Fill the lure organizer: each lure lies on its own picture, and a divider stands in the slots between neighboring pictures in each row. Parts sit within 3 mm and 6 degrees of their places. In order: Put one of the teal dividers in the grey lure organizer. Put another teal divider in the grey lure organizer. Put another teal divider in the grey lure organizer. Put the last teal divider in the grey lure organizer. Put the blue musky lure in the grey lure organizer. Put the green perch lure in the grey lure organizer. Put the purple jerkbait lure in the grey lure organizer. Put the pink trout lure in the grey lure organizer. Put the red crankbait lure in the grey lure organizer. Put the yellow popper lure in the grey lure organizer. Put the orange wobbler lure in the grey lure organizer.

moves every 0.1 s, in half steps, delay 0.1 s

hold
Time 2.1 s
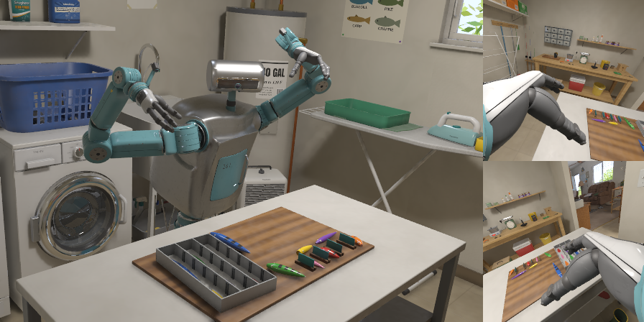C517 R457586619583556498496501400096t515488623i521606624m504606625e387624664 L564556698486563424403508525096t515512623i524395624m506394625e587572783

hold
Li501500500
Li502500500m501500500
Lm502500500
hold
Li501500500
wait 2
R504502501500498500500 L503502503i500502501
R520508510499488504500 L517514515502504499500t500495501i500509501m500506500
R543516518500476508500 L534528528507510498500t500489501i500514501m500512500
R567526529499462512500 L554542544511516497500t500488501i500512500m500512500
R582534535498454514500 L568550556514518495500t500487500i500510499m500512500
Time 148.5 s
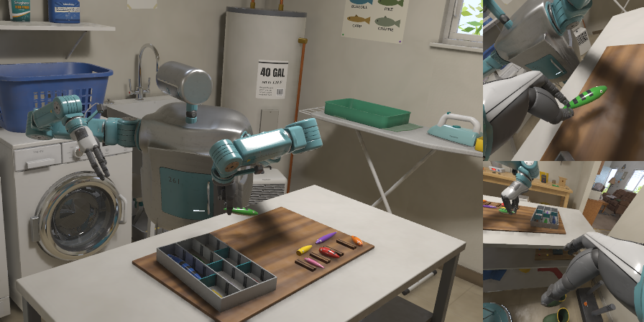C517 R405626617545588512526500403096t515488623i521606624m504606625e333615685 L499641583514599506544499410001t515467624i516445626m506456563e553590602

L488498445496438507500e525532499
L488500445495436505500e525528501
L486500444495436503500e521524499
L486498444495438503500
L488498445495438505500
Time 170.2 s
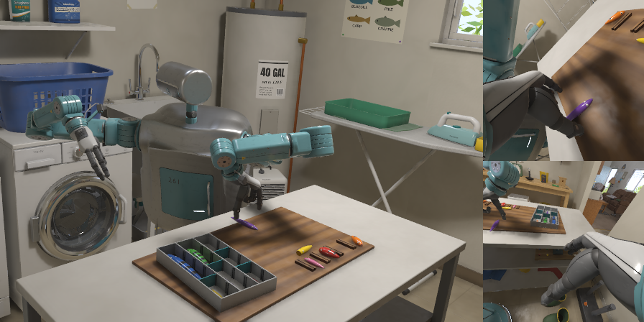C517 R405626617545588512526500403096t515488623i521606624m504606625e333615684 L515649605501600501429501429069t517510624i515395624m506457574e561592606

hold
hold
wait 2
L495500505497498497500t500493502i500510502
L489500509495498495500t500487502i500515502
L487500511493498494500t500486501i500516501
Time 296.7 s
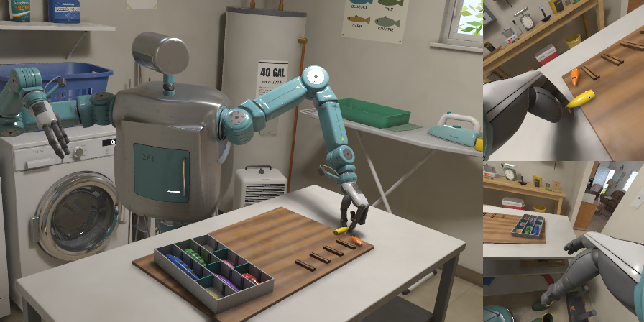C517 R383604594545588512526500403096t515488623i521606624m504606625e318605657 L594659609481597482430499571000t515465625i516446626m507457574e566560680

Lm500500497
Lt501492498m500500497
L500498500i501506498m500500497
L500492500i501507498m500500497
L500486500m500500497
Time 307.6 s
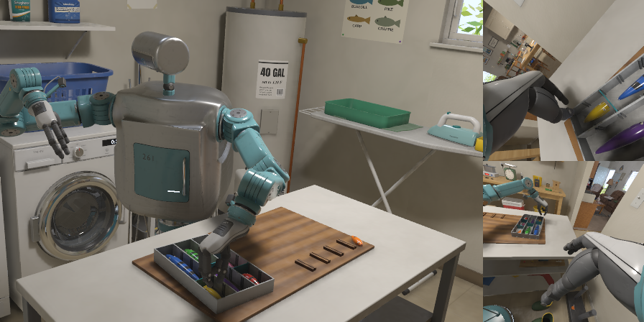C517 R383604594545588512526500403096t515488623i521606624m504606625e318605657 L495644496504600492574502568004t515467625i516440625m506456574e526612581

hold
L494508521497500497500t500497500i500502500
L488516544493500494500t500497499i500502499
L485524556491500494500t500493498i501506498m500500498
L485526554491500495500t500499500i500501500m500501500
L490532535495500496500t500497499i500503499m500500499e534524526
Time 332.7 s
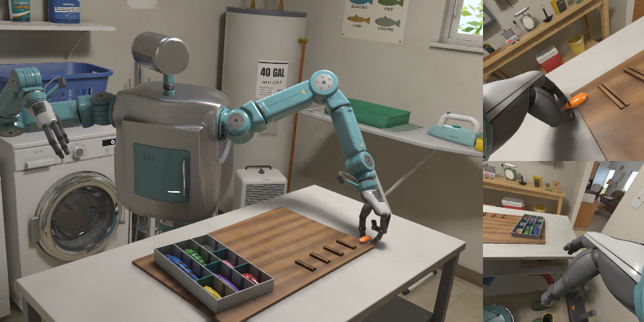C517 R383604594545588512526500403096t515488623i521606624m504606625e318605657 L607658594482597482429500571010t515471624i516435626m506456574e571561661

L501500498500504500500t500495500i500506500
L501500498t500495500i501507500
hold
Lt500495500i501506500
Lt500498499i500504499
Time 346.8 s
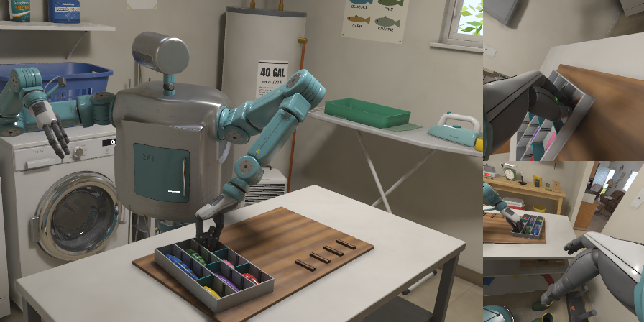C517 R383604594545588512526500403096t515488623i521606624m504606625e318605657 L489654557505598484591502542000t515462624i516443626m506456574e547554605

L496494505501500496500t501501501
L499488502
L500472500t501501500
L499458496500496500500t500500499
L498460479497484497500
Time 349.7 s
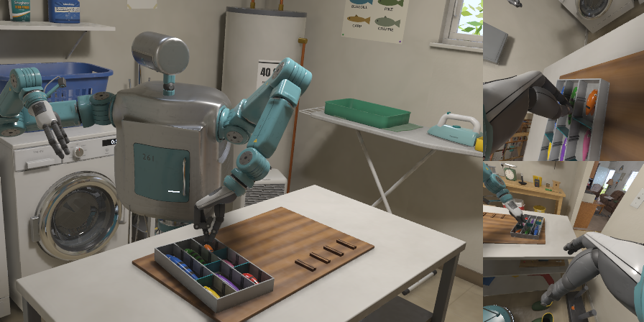C517 R383604594545588512526500403096t515488623i521606624m504606625e318605657 L488645550498596471600500492000t515462625i517451625m506456571e540550603

L506506502498558501500t500496499m500500501e530548481
L506504502496558501500i500498501m500500503
L504504501496556501500e502536476
L504504501498554501500m500500502e502536478
L504504499498548501500t500493498i500504499m500501500
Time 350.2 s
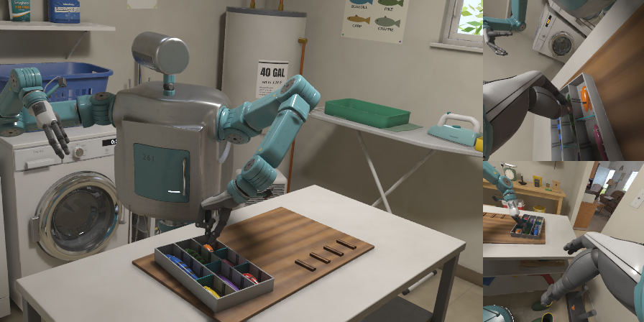C517 R383604594545588512526500403096t515488623i521606624m504606625e318605657 L489646551480595474579500439000t515460625i517448626m506456573e544561597

L502504499498540501500m500500498
L500502500499528502500m500500497
L500502500500520500500m500500497
Lm500500497
L500500500500504500500t501495498
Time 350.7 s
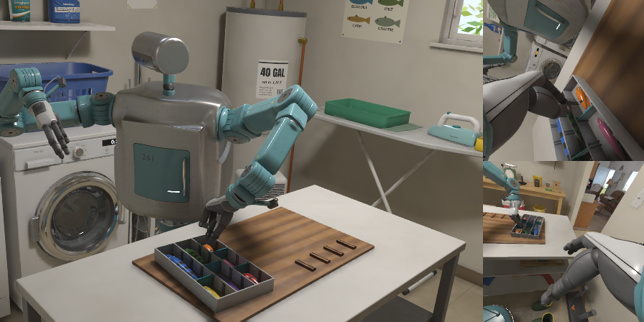C517 R383604594545588512526500403096t515488623i521606624m504606625e318605657 L489647551474594479562500421000t514459625i517448626m506456570e541565593

hold
Lt501496498
Li501504499
L500506500
L502518501i501503499
L502526501
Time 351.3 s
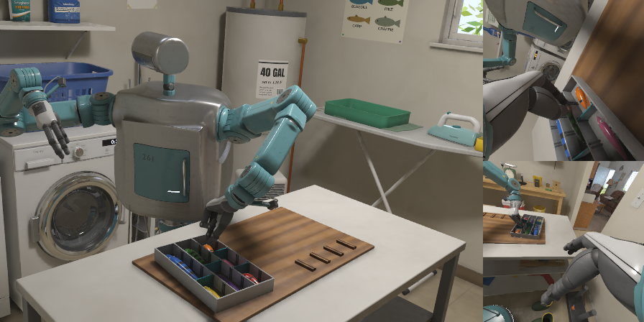C517 R383604595545588512526500403096t515488623i521606624m504606625e318605657 L489649551473594479561500421000t515460624i517449626m506456568e541565593

L502522501
L500516500t500496499
L500514500i500501500
L500512500t500496499m500500501
L500512500
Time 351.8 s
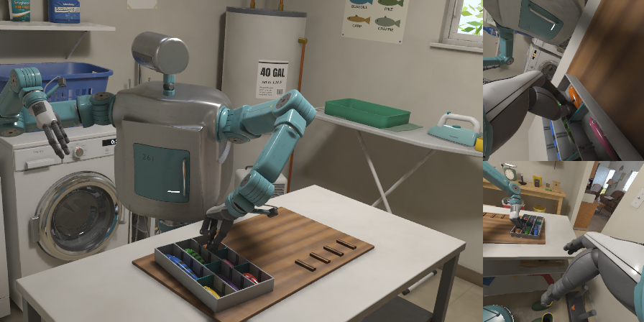C517 R383604594545588512526500403096t515488623i521606624m504606625e318605657 L489653551473594479561500421000t514460624i517449626m506456568e541568591

L502510501i501502499
L503504503m500500499
L505500504m500500499
L507500506
L507500506
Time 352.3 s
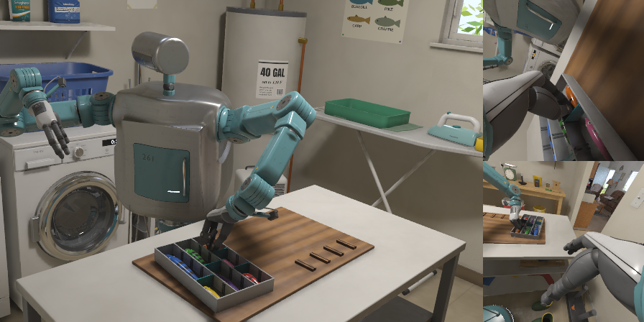C517 R383604594545588512526500403096t515488623i521606624m504606625e318605657 L490654551473594479561500421000t515459624i518448626m506456568e541568592

L507500504
L503496503i500503499
L500488500
L498476499
L500462500
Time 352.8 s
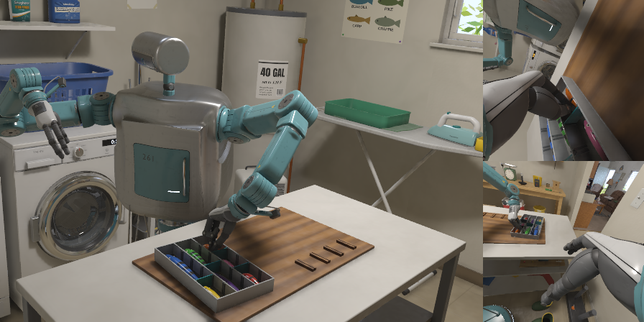C517 R383604594545588512526500403096t515488623i521606624m504606625e318605657 L491652552473594479561500421000t515459624i518448626m506456568e542567593

L500460500500490500500
L496466499501474498500
L494480498502456499500
L494490498502444499500
L494496498502438499500
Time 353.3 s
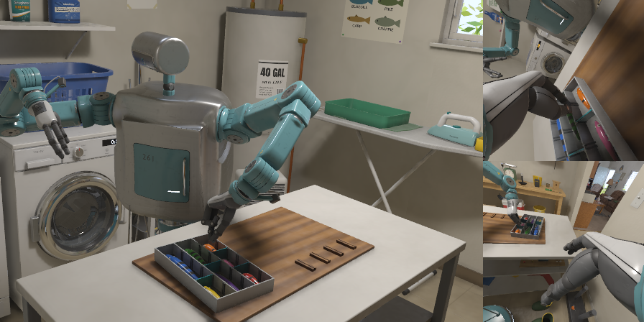C517 R383604594545588512526500403096t515488623i521606624m504606625e318605657 L491645552480595474578500437000t515459624i518448626m506456568e546560599

L492498498504436499500
L492498498504436499500
L492498498504436499500
L493498496504436499500
L493498496504436499500
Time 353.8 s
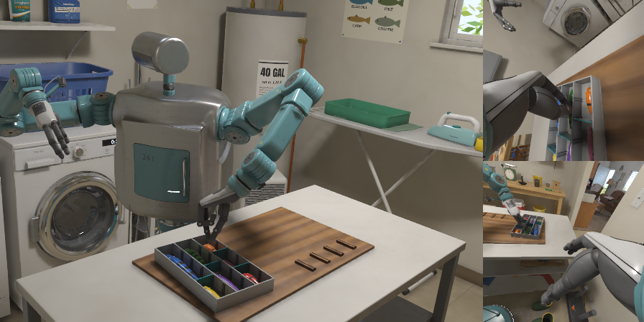C517 R383604594545588512526500403096t515488623i521606624m504606625e318605657 L489644551498596471600500491000t515459624i518448626m506456568e545552605

L493498496504438501500
L493498496504438501500
L495498495502444501500
L495498495502458501500
L495498496501466502500
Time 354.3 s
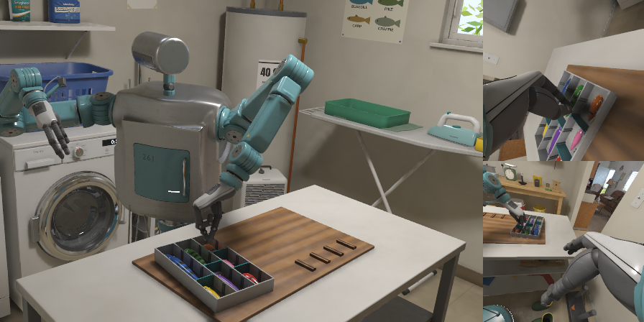C517 R383604594545588512526500403096t515488623i521606624m504606625e318605657 L488644550512597478588499547000t515459624i518448626m506456568e536544607

L497500497501472502500e494498498
L498500499500478500500e502504499
L500500500501486498500
hold
hold
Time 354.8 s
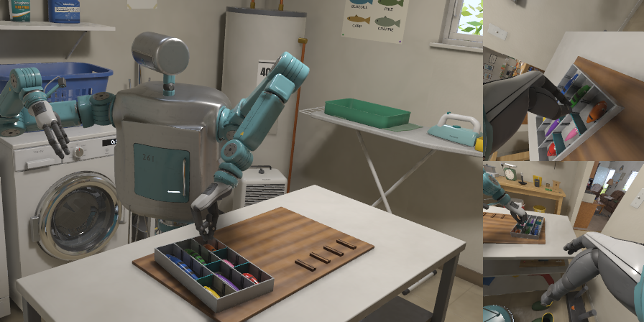C517 R383604594545588512526500403096t515488623i521606624m504606625e318605657 L488644550516597481579499561000t515459624i518448626m506456568e535543606

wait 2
Lt500499499i500501500m500500501
Lt500504500i499495501m500500503
Lt500509500i499490500m500500505
Lt500510500i499488500m500500505
Lt501507500i499493500
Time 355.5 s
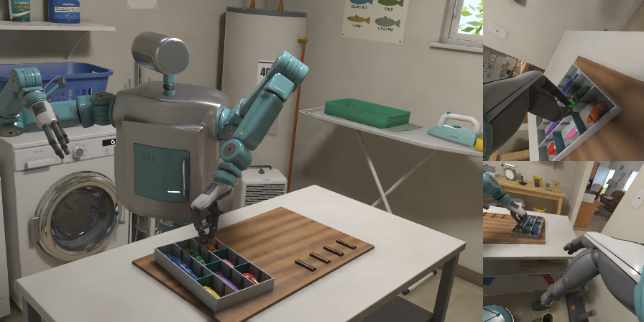C517 R383604594545588512526500403096t515488623i521606624m504606625e318605657 L488644550516597481579499561005t514468624i517438626m506456573e535543606

Lt500503500
Lt500500501
Lt500499500
Li499501499
hold
Lt500499500i499500500
L499502502502498501500t500498500i500503500
L501506513506496500500t500497500e502502499
L500512523511496497500t500497500i500504500e502502499
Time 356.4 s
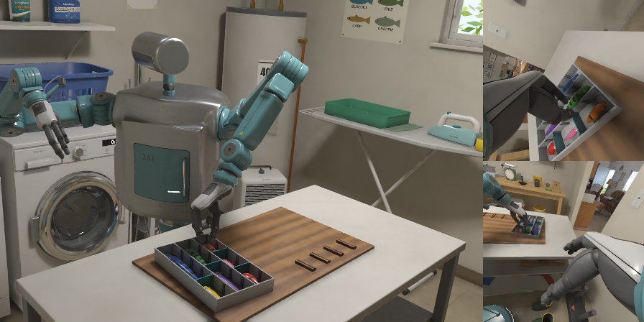C517 R383604594545588512526500403096t515488623i521606624m504606625e318605657 L488644551516597483578498562003t515466624i516440626m506456574e535543606

L501516527512496495500t500497500i500502500e501504496
L501518525512494495500t500501500i500500499e497504495
L502520523511494497500t501497499i501504498m500500499e496504493
L501522519509496496500t500499500i500500501m500500501e501510490
L499524510i500500501m500500499e521528485
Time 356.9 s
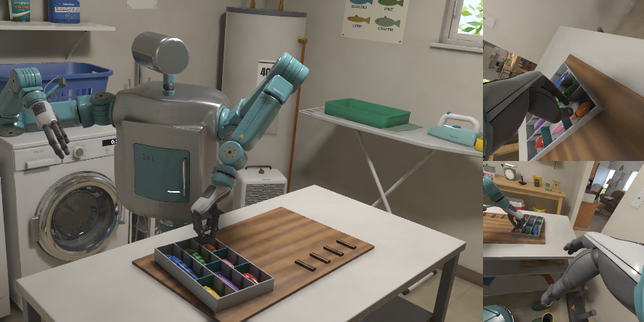C517 R383604594545588512526500403096t515488623i521606624m504606625e318605657 L488649557520598493575489565000t515464624i516443624m506456574e535545605

L499526504t500496499i500503499m500500498e534540482
L500520500502500501500t500502501i500501500m500500499e531538486
L500512500t500501500m500500501e521524493
L500506500t500498499i500502499m500501500e509512496
Lt501492498i502508497m500500497e502502499
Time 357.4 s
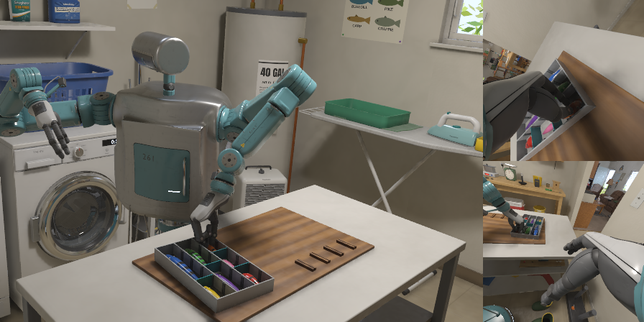C517 R383604594545588512526500403096t515488623i521606624m504606625e318605657 L488654558521598495575487565000t515464624i516444626m506456574e541552602

Lt501491498i502508497
Li501506498m500500497
Lt499505502i498494502m500501500
Lt500501500i499498500m500500503
L500498500t500497499i500502499m500500501
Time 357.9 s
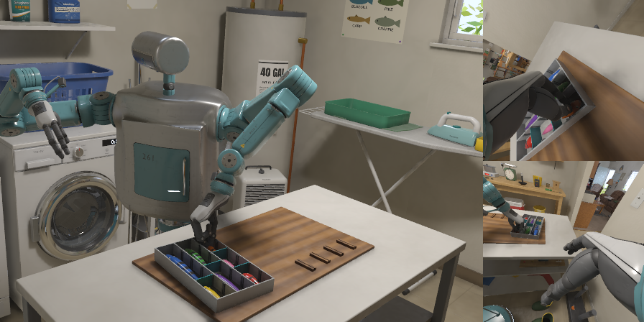C517 R383604594545588512526500403096t515488623i521606624m504606625e318605657 L488654558521598495575487565000t515461624i516445625m506457571e541552602

Lt500502501i500498501m500500502
Lm500500502e510506503
hold
Lt500501500
hold
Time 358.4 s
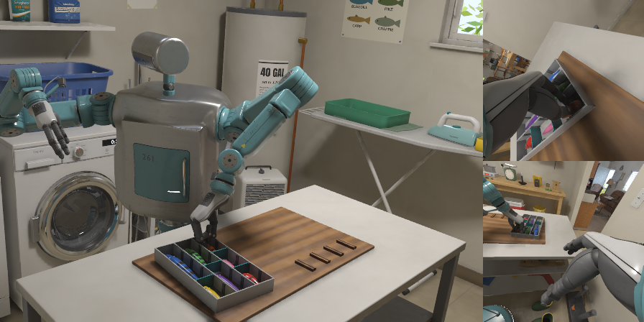C517 R383604594545588512526500403096t515488623i521606624m504606625e318605657 L488653558521598495575487565000t515463625i516443626m506457574e542553602

hold
hold
L500502500e513512499
Le513514499
hold
hold
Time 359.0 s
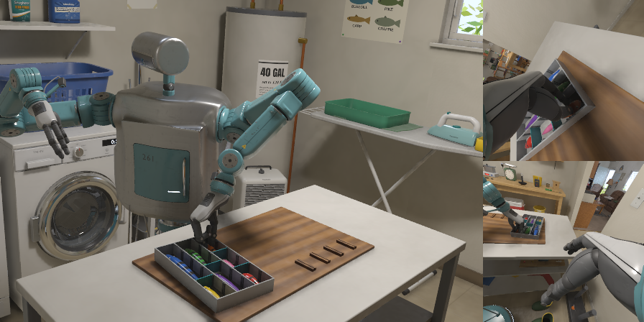C517 R383604594545588512526500403096t515488623i521606624m504606625e318605657 L488653558521598495575487565000t515463624i516443626m506457574e544555602

Li500500499
hold
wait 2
L500502500i499499501e509510498
Le511510499
hold
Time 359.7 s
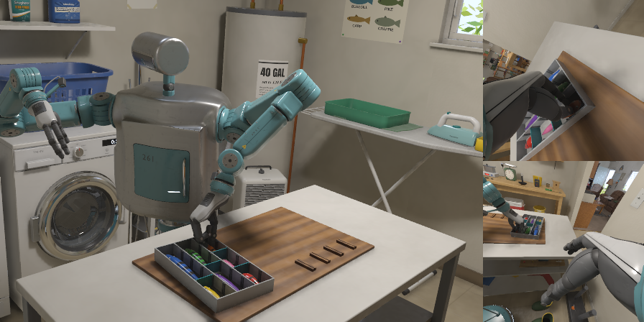C517 R383604594545588512526500403096t515488623i521606624m504606625e318605657 L488654558521598495575487565000t515463624i516444625m506457574e545556602

Li500499500
hold
hold
L502500501495500505500
L504500501491500510500
